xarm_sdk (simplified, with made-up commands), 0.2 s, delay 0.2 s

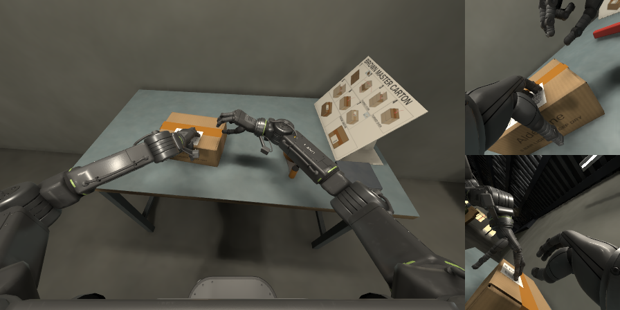R 585 36 178, 18 84 -50, 10 49 86, 20, tips 13 22 104, 20 55 105, 6 56 105, -8 34 55, -18 33 50. L 567 141 101, 25 -10 -96, -96 12 -26, 81, tips 13 11 103, 18 -89 104, 4 -92 104, -11 -90 102, -23 -88 85. Base. Head 0 50. Camera 128 0 574, 64 0 -77, 0 -100 0
right.set_servo_cartesian([585.3, 35.9, 178.2, 120.2, 0.1, 167.8])
right.set_gripper_position(215)
right.move_thumb(12.8, 22.5, 104.4)
right.move_index(19.5, 55.2, 104.9)
right.move_middle(5.6, 55.7, 104.8)
right.move_ring(-8.2, 34.0, 55.0)
right.move_little(-18.0, 32.7, 49.7)
left.set_servo_cartesian([567.3, 140.8, 101.3, -164.8, -3.8, -98.4])
left.set_gripper_position(850)
left.move_thumb(13.1, 10.7, 103.2)
left.move_index(17.7, -89.3, 104.2)
left.move_middle(3.5, -92.2, 104.0)
left.move_ring(-10.5, -89.8, 102.2)
left.move_little(-23.3, -88.2, 85.5)
base.move(0.0, 0.0, 0.0)
head.move(-0.1, 49.9)

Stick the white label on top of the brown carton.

right.set_servo_cartesian([587.4, 35.9, 176.9, 120.3, 0.1, 167.8])
right.set_gripper_position(218)
right.move_thumb(12.7, 22.8, 104.4)
right.move_index(19.5, 54.6, 105.0)
right.move_middle(5.7, 55.8, 104.7)
right.move_ring(-8.2, 34.1, 55.1)
right.move_little(-17.4, 32.9, 49.0)
left.set_servo_cartesian([567.8, 157.1, 109.6, -165.9, -3.9, -98.4])
left.move_thumb(12.7, 10.4, 103.6)
left.move_index(17.6, -89.3, 104.4)
left.move_middle(3.5, -88.2, 106.0)
left.move_ring(-10.6, -90.4, 102.5)
left.move_little(-23.3, -88.4, 85.8)
